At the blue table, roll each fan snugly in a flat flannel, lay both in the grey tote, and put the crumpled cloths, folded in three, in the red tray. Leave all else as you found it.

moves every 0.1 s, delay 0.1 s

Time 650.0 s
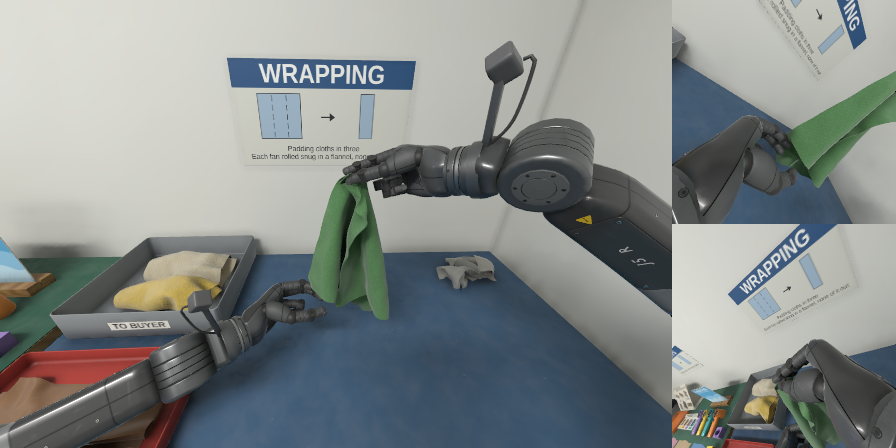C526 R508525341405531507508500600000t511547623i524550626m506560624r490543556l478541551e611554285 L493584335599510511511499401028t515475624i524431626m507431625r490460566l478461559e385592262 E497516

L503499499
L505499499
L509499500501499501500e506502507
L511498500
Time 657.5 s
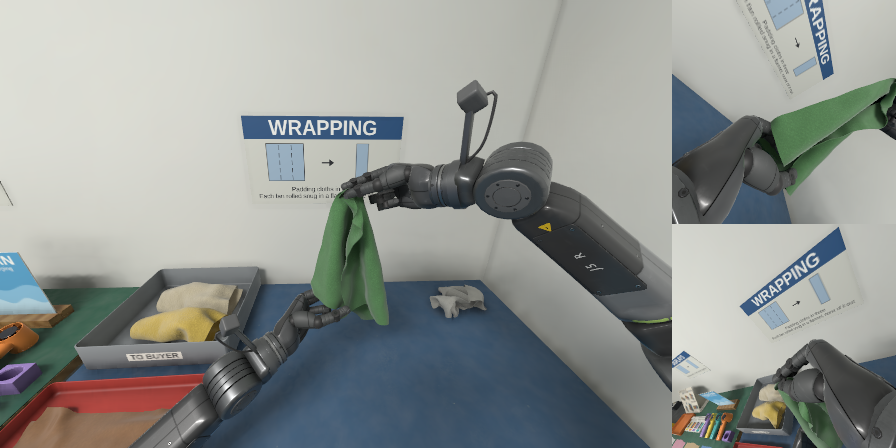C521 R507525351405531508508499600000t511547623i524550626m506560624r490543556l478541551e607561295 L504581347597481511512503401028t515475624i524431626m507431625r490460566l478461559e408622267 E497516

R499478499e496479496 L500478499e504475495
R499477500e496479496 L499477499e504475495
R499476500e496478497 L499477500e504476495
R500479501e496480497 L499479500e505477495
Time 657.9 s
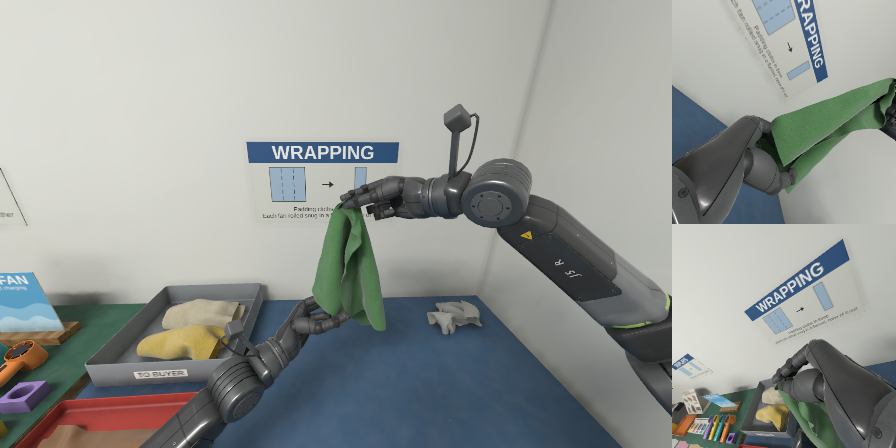C519 R507527357405531508508499600000t511547623i524550626m506560624r490543556l478541551e605563299 L504583352597481511512503401028t515475624i524431626m507431625r490460566l478461559e409623270 E497516

R499484500e498483496 L500484500e504477494
R500491501499500500500e498490498 L500491500499500500500e504486495
hold
R500500500
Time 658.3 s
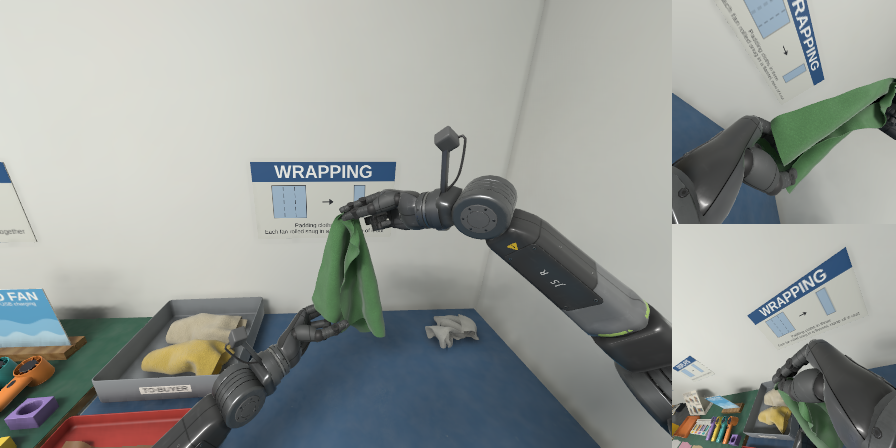C518 R507531361405531507508500600000t511547623i524550626m506560624r490543556l478541551e604565301 L503586356597481511512502401028t515475624i524431626m507431625r490460566l478461559e411623272 E497516

hold
hold
hold
hold
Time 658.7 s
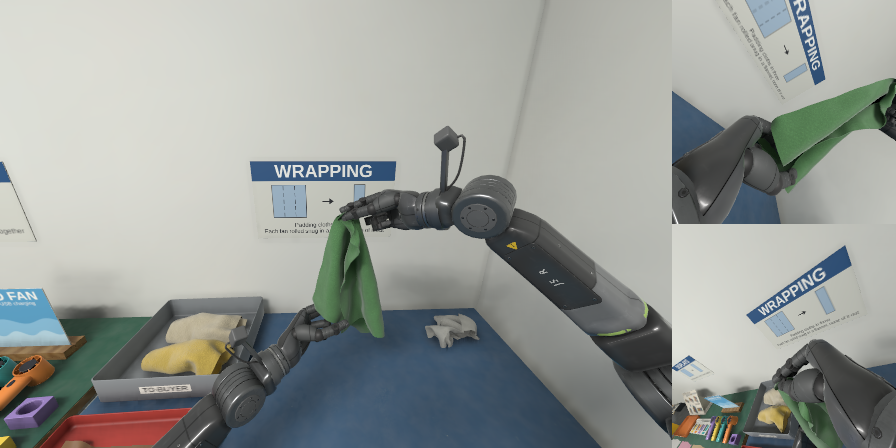C518 R507531361405531507508500600000t511547623i524550626m506560624r490543556l478541551e604565301 L503586356597481512512502401028t515475624i524431626m507431625r490460566l478461559e411623271 E497516

hold
L500500499
L500502499
L499505499
L499506500
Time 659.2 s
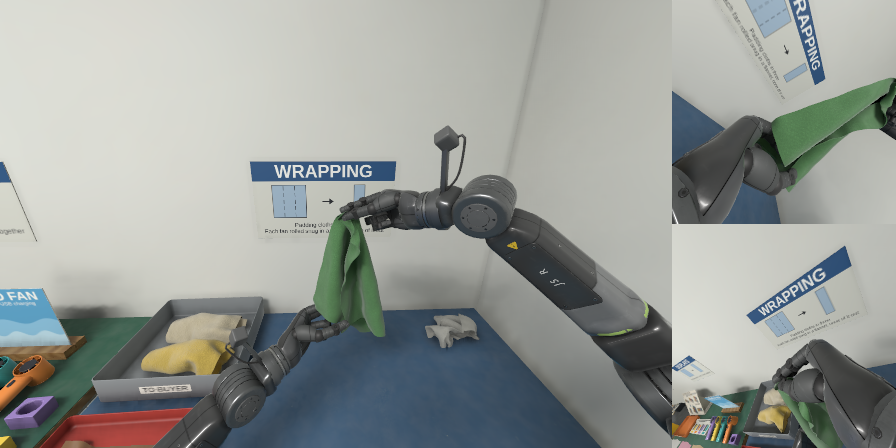C518 R507531361405531507508500600000t511547623i524550626m506560624r490543556l478541551e604565301 L503586356597481512512502401028t515475624i524431626m507431625r490460566l478461559e411623271 E497516

L499507500
L500506500
L499505500
L499504500
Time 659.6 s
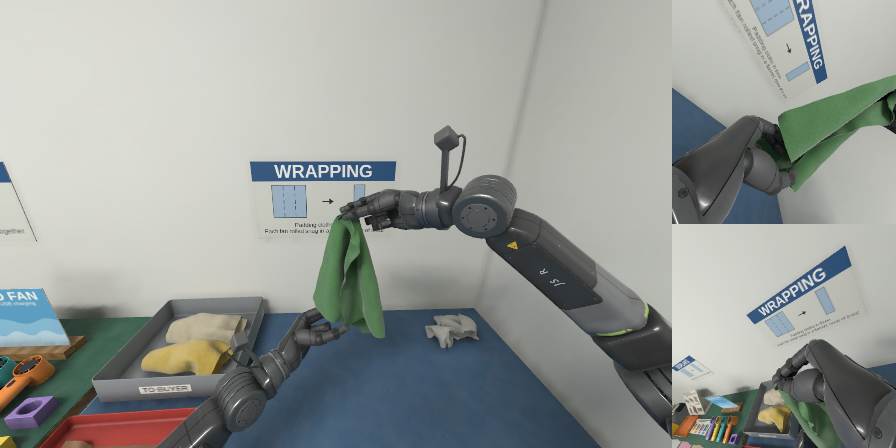C518 R507531361405531507508500600000t511547623i524550626m506560624r490543556l478541551e604565301 L503589356597481512512502401028t515475624i524431626m507431625r490460566l478461559e410623271 E497516

hold
hold
hold
hold
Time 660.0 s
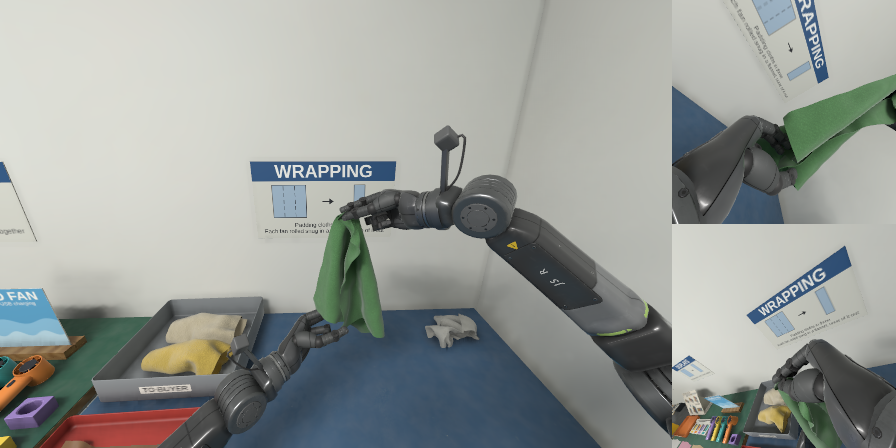C518 R507531361405531507508500600000t511547623i524550626m506560624r490543556l478541551e604565301 L503591356597481512512502401028t515475624i524431626m507431625r490460566l478461559e410623271 E497516

hold
hold
hold
hold
